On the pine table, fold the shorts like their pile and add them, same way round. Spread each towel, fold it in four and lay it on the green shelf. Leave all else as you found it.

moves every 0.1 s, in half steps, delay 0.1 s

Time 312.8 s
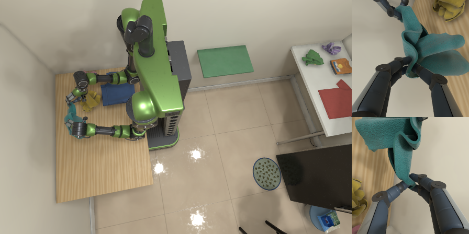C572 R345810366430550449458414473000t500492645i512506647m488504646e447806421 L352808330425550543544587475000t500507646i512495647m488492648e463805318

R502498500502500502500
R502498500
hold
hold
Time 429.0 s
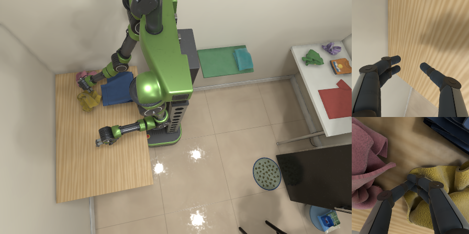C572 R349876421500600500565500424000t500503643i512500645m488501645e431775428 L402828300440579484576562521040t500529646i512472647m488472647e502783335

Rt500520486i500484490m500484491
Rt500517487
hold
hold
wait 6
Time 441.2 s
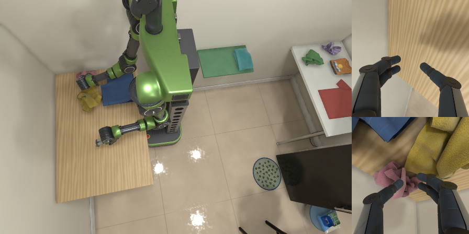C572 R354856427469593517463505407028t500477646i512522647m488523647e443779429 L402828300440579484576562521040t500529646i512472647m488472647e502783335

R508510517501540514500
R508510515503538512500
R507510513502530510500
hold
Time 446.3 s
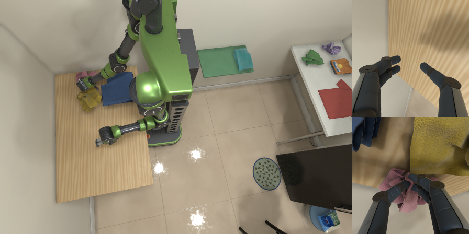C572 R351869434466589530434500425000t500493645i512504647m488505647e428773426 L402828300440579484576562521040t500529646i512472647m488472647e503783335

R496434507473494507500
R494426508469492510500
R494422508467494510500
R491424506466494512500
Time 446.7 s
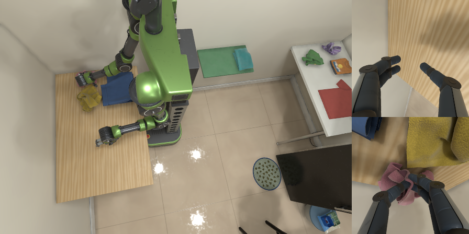C572 R350863435464591520436491424000t500493645i512504647m488505647e438778431 L402828300440579484576562521040t500529646i512472647m488472647e503783335

R491426506465496515500
R489428507464498519500
R490428509464500521500
R490428509462500522500
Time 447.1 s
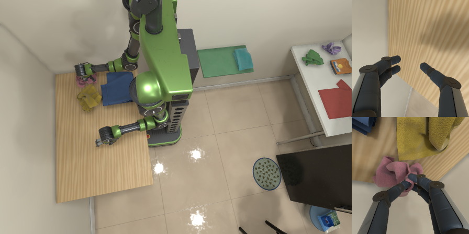C572 R348849435456590499440470426000t500493645i512504647m488504647e446781435 L402828300440579484576562521040t500529646i512472647m488472647e502783335

R491428506462498522500
R489426507460498522500
R489424505460498522500
R487422505460500522500
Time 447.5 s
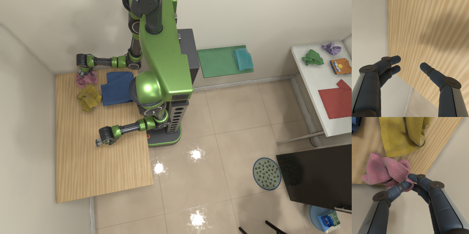C572 R346838436446582481445448435000t500493645i512503647m488504647e453783438 L402828300440579484576562521040t500529646i512472647m488472647e502783335

R488418501462502522500
R485412499466504521500
R485406498470506520500
R484402496471506517500
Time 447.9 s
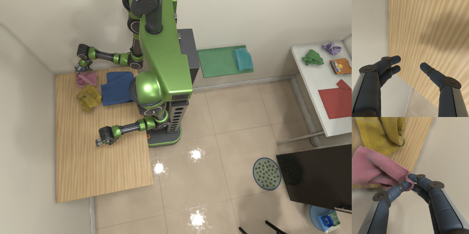C572 R343825436437569466452430448000t500493645i512503647m488504647e456783440 L402828300440579484576562521040t500529646i512472647m488472647e502783335

R484400494471508517500
R484398492471508517500
R484398492471508517500
R484398492471508517500
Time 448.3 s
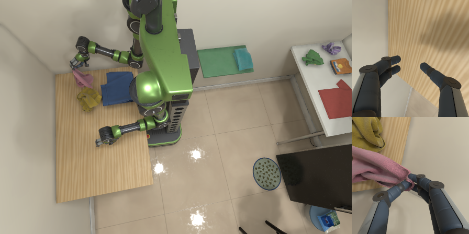C572 R340809435429557459457418462000t500493645i512503647m488504647e455783441 L402828300440579484576562521040t500529646i512472647m488472647e502783335

R485398491474506519500
R487400491476506518500
R489400490480504517500
R489402490484504518500
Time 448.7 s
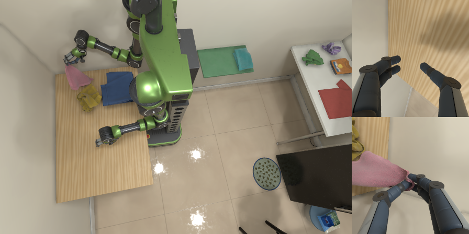C572 R337793433422543454464410476000t500493645i512503647m488504647e454783442 L402828300440579484576562521040t500529646i512472647m488472647e502783335

R489404488488502517500
R489408488490502519500
R491408488490502519500
R491412488490502517500
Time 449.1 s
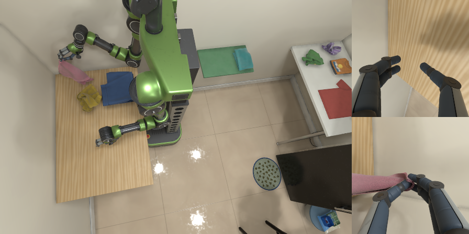C572 R335777432418532453472405484000t500493645i512503646m488504647e451782443 L402828300440579484576562521040t500529646i512472647m488472647e502783335

R493414487490502517500
R493416487492502516500
R495418487492502516500
R495422487491502515500
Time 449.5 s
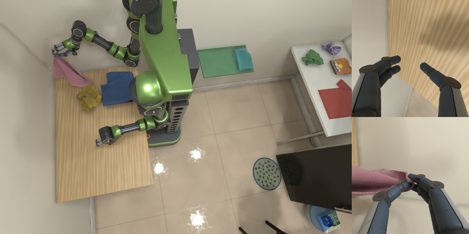C572 R333763430415522452481402489000t500493645i512503646m488504647e448782443 L402828300440579484576562521040t500529646i512472647m488472647e502783335

R497426486491500515500
R497430486493500514500
R498450490494500510500
hold
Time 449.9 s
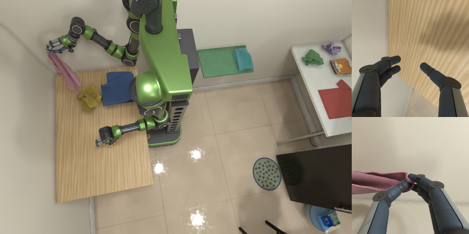C572 R332751428413513452489401494000t500493645i512503646m488504647e445781443 L402828300440579484576562521040t500529646i512472647m488472647e502783335

hold
hold
hold
hold
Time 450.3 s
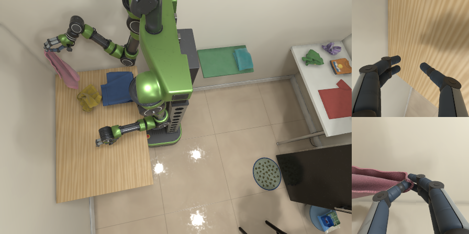C572 R331748427413511452491401495000t500493645i512503646m488504647e443780443 L402828300440579484576562521040t500529646i512472647m488472647e502783335

hold
hold
hold
hold
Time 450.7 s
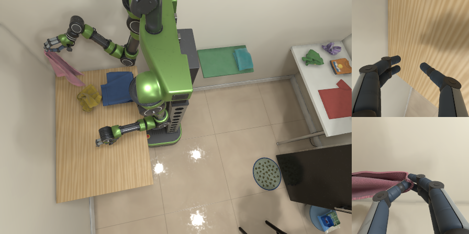C572 R331748427413510452491401495000t500493645i512503646m488504647e443780443 L402828300440579484576562521040t500529646i512472647m488472647e502783335

hold
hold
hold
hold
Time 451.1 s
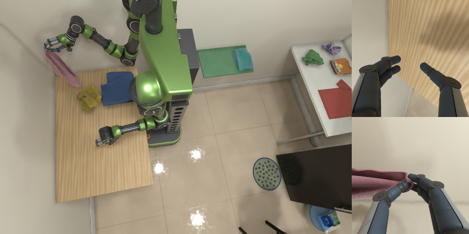C572 R331748427413511452491401495000t500493645i512503646m488504647e444780443 L402828300440579484576562521040t500529646i512472647m488472647e502783335

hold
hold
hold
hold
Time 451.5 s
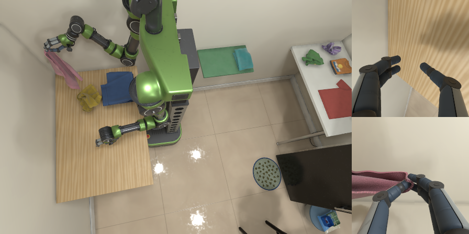C572 R331748427413511452491401495000t500493645i512503646m488504647e444780443 L402828300440579484576562521040t500529646i512472647m488472647e502783335

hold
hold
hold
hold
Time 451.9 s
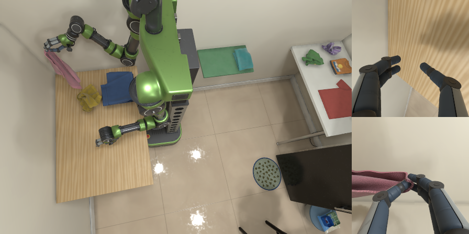C572 R331748427413511452491401495000t500493645i512503646m488504647e444780443 L402828300440579484576562521040t500529646i512472647m488472647e502783335

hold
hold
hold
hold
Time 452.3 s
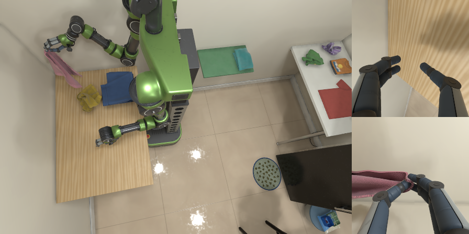C572 R331748427413511452491401495000t500493645i512503646m488504647e444780443 L402828300440579484576562521040t500529646i512472647m488472647e502783335

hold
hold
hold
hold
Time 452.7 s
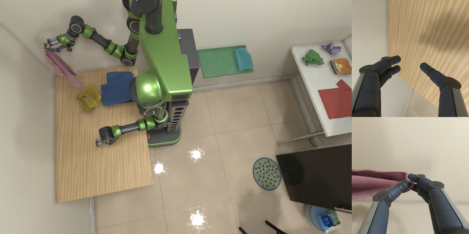C572 R331748427413511452491401495000t500493645i512503646m488504647e444780443 L402828300440579484576562521040t500529646i512472647m488472647e502783335

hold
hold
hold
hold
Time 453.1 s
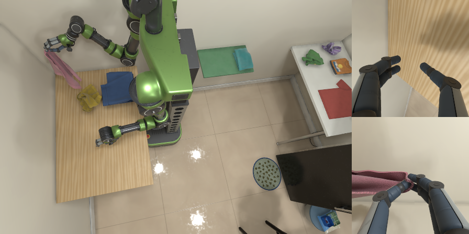C572 R331748427413511452491401495000t500493645i512503646m488504647e444780443 L402828300440579484576562521040t500529646i512472647m488472647e502783335

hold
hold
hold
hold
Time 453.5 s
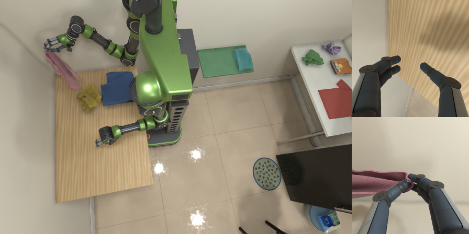C572 R331748427413511452491401495000t500493645i512503646m488504647e444780443 L402828300440579484576562521040t500529646i512472647m488472647e502783335

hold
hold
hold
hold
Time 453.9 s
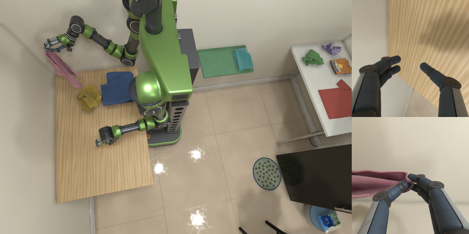C572 R331748427413511452491401495000t500493645i512503646m488504647e444780443 L402828300440579484576562521040t500529646i512472647m488472647e502783335

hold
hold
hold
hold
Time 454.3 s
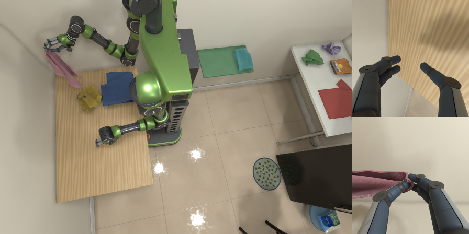C572 R331748427413511452491401495000t500493645i512503646m488504647e444780443 L402828300440579484576562521040t500529646i512472647m488472647e502783335

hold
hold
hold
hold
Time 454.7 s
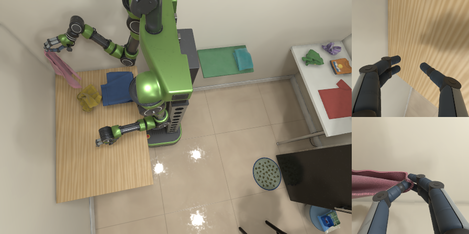C572 R331748427413511452491401495000t500493645i512503646m488504647e444780443 L402828300440579484576562521040t500529646i512472647m488472647e502783335

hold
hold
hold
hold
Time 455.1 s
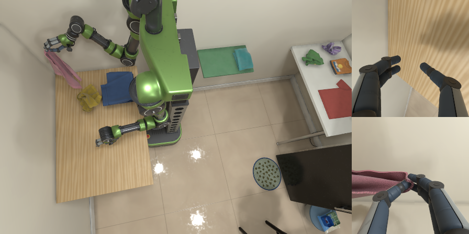C572 R331748427413511452491401495000t500493645i512503646m488504647e444780443 L402828300440579484576562521040t500529646i512472647m488472647e502783335

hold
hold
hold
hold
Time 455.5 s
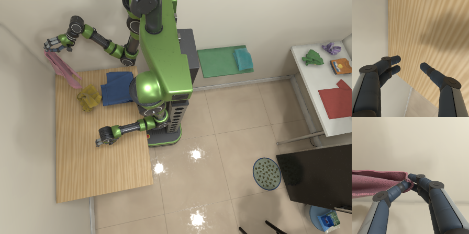C572 R331748427413511452491401495000t500493645i512503646m488504647e444780443 L402828300440579484576562521040t500529646i512472647m488472647e502783335

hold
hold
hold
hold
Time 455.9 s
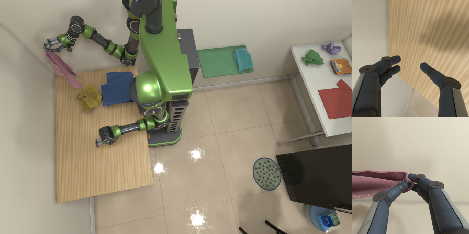C572 R331748427413511452491401495000t500493645i512503646m488504647e444780443 L402828300440579484576562521040t500529646i512472647m488472647e502783335

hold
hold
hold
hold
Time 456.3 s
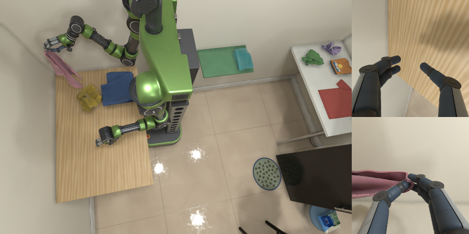C572 R331748427413511452491401495000t500493645i512503646m488504647e444780443 L402828300440579484576562521040t500529646i512472647m488472647e502783335

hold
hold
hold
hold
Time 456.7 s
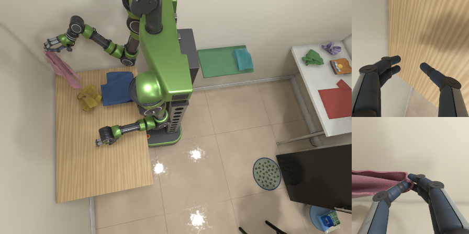C572 R331748427413511452491401495000t500493645i512503646m488504647e444780443 L402828300440579484576562521040t500529646i512472647m488472647e502783335

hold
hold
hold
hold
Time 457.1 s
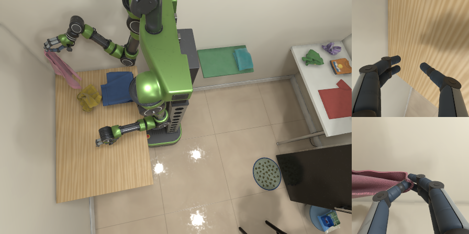C572 R331748427413511452491401495000t500493645i512503646m488504647e444780443 L402828300440579484576562521040t500529646i512472647m488472647e502783335

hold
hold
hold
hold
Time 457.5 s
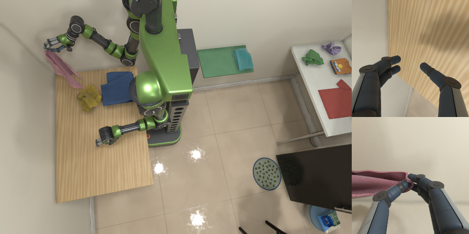C572 R331748427413511452491401495000t500493645i512503646m488504647e444780443 L402828300440579484576562521040t500529646i512472647m488472647e502783335

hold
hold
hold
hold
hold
